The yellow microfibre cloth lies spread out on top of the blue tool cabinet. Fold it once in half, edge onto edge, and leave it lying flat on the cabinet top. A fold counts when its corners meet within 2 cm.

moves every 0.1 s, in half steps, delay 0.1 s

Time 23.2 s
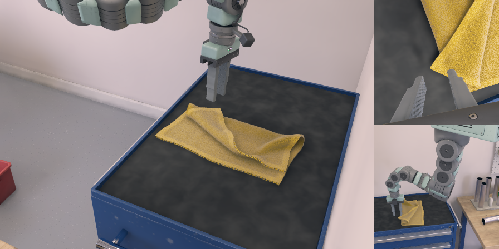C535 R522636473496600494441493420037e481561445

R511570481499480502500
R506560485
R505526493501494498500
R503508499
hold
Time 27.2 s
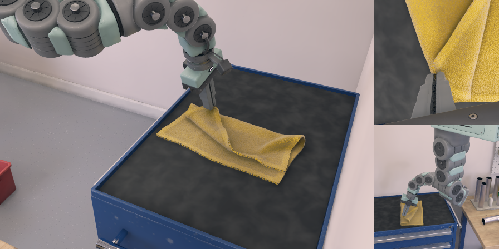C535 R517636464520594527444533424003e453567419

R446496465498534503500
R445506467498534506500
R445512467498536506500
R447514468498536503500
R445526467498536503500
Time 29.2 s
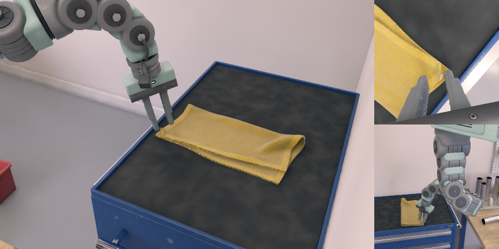C535 R489639446521598508408522467031e423569418

R529462486495490511500e577452470
R545472480496478512500e573496492
R555486480497468508500e569512502
R561498474497464505500e565506501
R568502472498462503500
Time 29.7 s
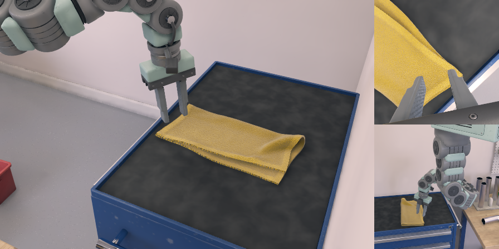C535 R497631442511599506412513454037e441561412

R577502466497462501500
R584504463497462501500
R589504459497462501500
R598504456496462499500
R599508452496462499500
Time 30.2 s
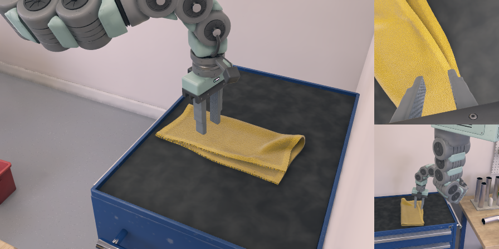C535 R518632434506599508434510426037e461560413

R601508453497466498500
R596510452497470498500
R587512456494472498500
R579510460494476498500e588496542
R571510461496480499500e587492529
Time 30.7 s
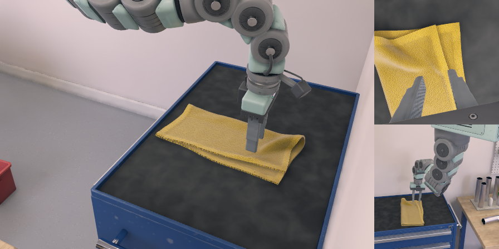C535 R545636422502600509462509408037e492556426

R566504461495484497500e583468524
R546506476496486499500
R520504485
hold
hold
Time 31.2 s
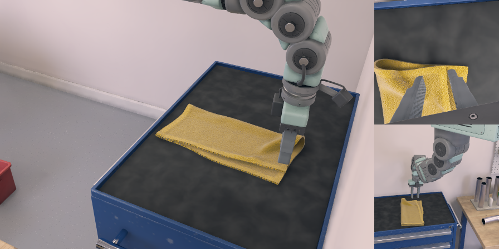C535 R557637416501600508473508404037e507549430

hold
R501500498
R501500498500500500504
R501522498497500501500
R499552497494500501500
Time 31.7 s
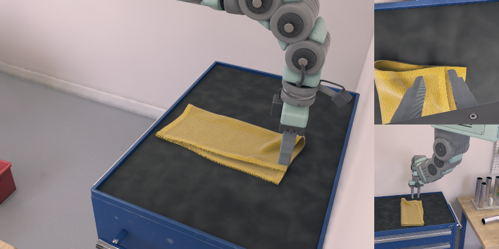C535 R557637415502600507473507404037e506549430

R498554499494500501500
R500532500
hold
R500504500
R500504500500500500491
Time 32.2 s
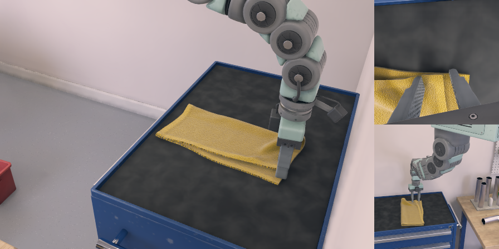C535 R557646415501600504473504404041e510550432

hold
hold
hold
hold
hold
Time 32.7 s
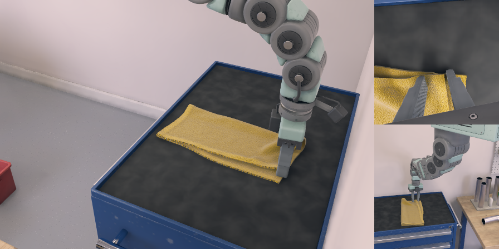C535 R557647415501600504473504404033e510550432

R499502502500500500494
R499502504
R500504507499500502497
R502504508
R502502508497500501497
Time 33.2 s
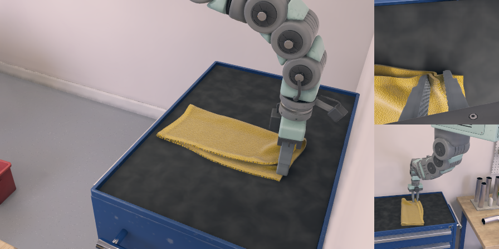C535 R557647416501600504473504404024e511549433

R500500507489500502500
R498500506479500505494
R500498507475500507500
R499498504474500509500
R500498507474500509500
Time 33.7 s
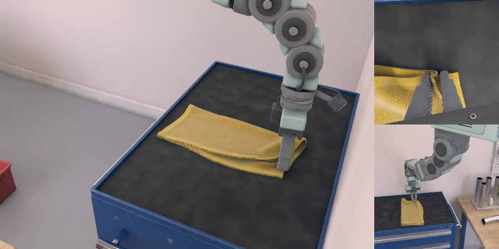C535 R558646417496599487473487405015e513549443

R500498507477500506500
R501500506
hold
hold
hold
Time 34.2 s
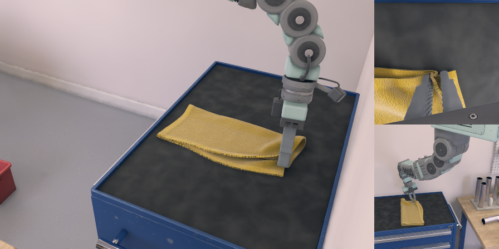C535 R558645418494597477474476406015e515549449

R500500500486500500500
R499498502472500498503
R497498505466502496500
R497496498463502497500
R498496499465502498500
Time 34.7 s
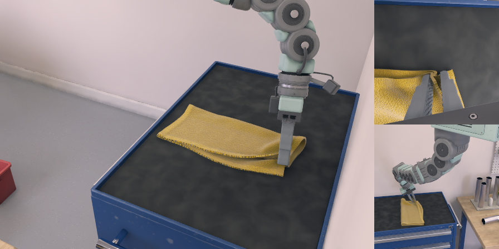C535 R558645418495591460472460413015e512554457

R499494502468504497500
R499498502478502497500
hold
R500500500
hold
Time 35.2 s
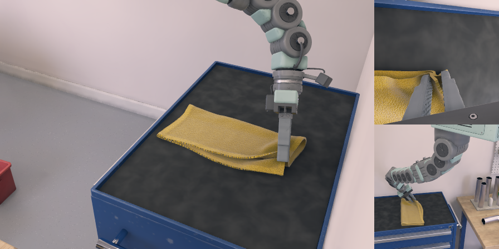C535 R558643418496582443470444422018e513556468

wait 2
R500498500500500500495
R502496501500500500491
R502496504
R501494506
R500494507
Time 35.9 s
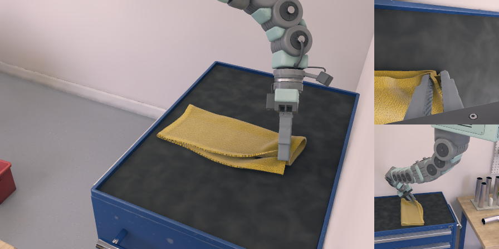C535 R558643419496582443470445422011e513556468

R498496506
R499496504
R501496503
R502498504
R501500503500500500505
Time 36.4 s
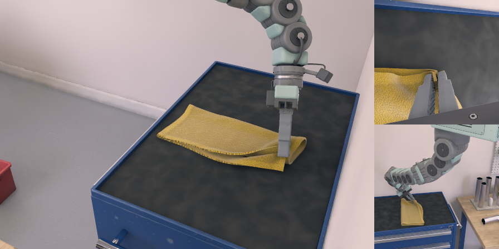C535 R558641420496582443470445422008e512557469

hold
hold
hold
R500500500500500500505
R500500500500500500497
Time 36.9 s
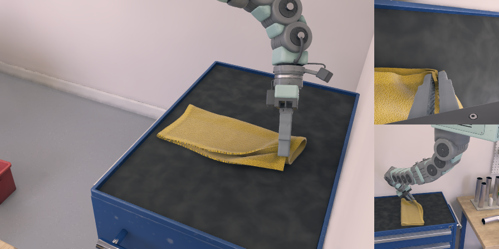C535 R558641420496582443470445422013e512557469

hold
R500498500500500500497
R500500500500500500497
hold
hold
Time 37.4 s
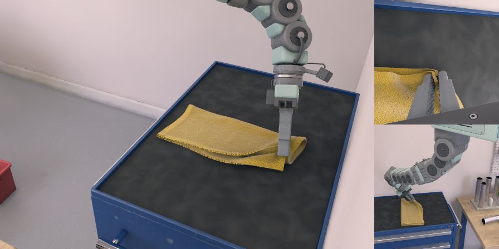C535 R558641420496582443470445422010e512557469

hold
R500500500500500500503
hold
R500500500500500500508
hold
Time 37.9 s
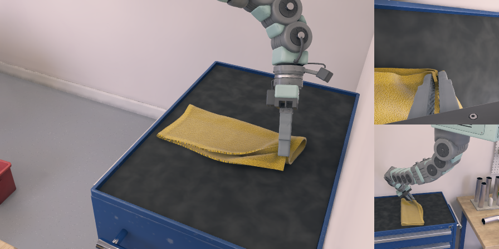C535 R558641420496582443470445422013e512557469

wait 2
R502498501
R501494506
R501494506500500500494
R499498502
R502496497500500500494
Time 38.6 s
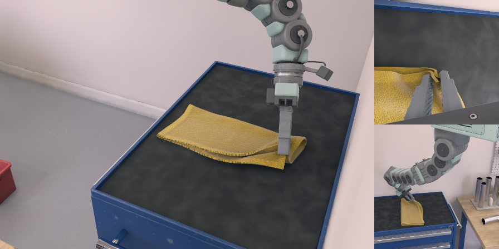C535 R558641421496582443470444422015e511557469

hold
R501498498
hold
hold
hold
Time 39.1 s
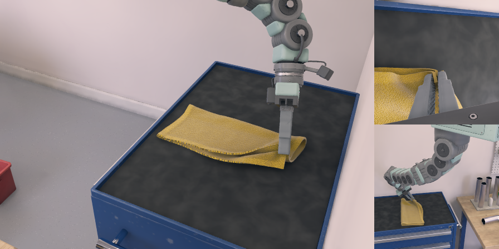C535 R558640421496582443470444422008e511557469

hold
hold
R500500500501500498495
hold
hold
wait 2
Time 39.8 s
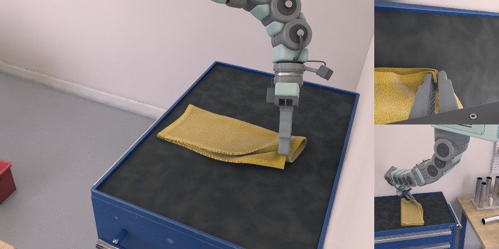C535 R558640421496582443470445422006e510558468

hold
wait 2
R499496497502500501500
R498492499509500501500e495498487
R500486500514500500500
R502482501519498501500
